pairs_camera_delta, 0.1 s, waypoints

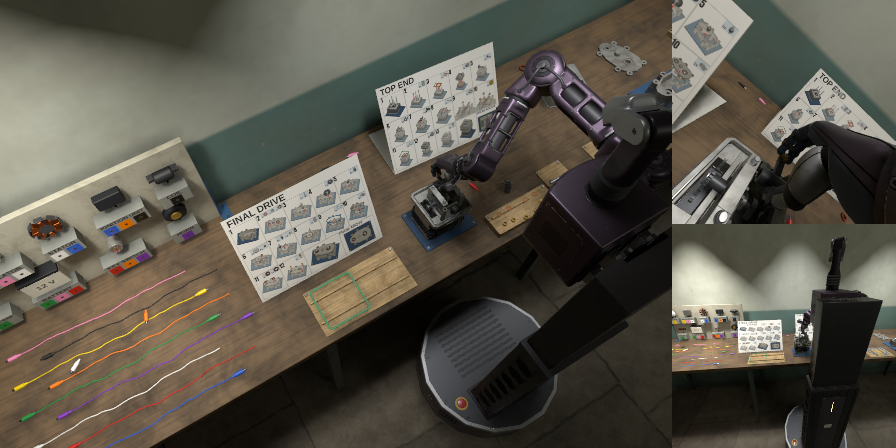R 303 -127 1431, 2 48 88, -46 -77 44, 39, tips 13 12 104, 20 66 105, 4 62 105, -8 36 47, -18 35 42. Base. Camera 1407, -5 -48 -88

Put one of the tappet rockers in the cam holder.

position x=+0 y=+1 z=+3 rotation rx=-0.2 ry=+0.1 rz=+0.5 grip=-15 thumb thumb_x=+1 thumb_y=+9 thumb_z=-1 index index_x=-1 index_y=-7 index_z=-1 middle middle_x=+0 middle_y=-1 middle_z=+0 ring ring_x=+0 ring_y=+0 ring_z=+0 little little_x=+0 little_y=+0 little_z=+0 | base forward=+0 left=+0 turn_left=+0.0
